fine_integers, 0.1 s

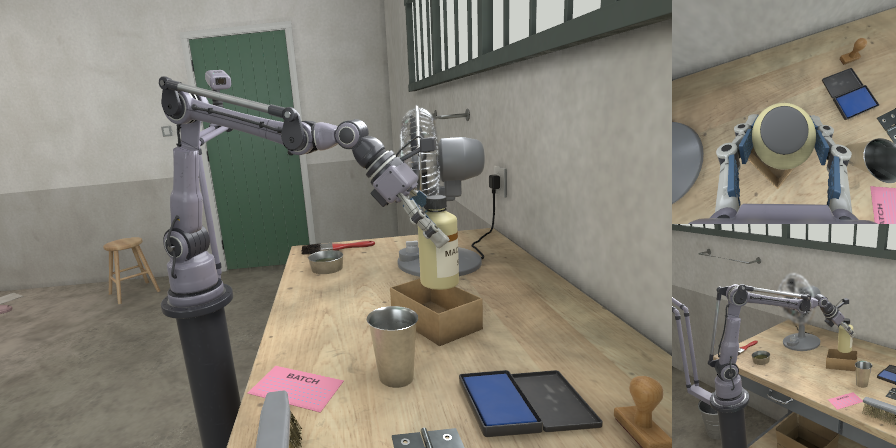R 547 -245 1080, 60 -25 -76, -40 -92 -1, 65. Camera 377 -974 1297, -2 97 -25, 100 0 -9
54669,-24488,107999,27656,-5821,10278,6455

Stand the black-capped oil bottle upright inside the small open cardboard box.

53575,-24092,108095,27603,-5934,10267,5691
